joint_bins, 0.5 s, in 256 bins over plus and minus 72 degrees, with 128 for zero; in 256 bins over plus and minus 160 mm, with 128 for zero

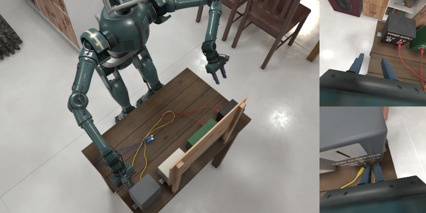R joints 85 54 -109 51 -71 35 -9, 647 -511 850, 58 1 -81, 1 -100 -1, 10. L joints 102 54 -114 112 -124 58 71, 544 243 925, 60 0 -80, 0 -100 0, 50. Torso joints 362. Base. Camera 986 -653 2246, -36 34 -87, 69 73 0

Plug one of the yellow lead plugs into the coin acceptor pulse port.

130 131 125 133 125 131 133 0 128 128 128 129 128 128 128 117 128 129 128 128
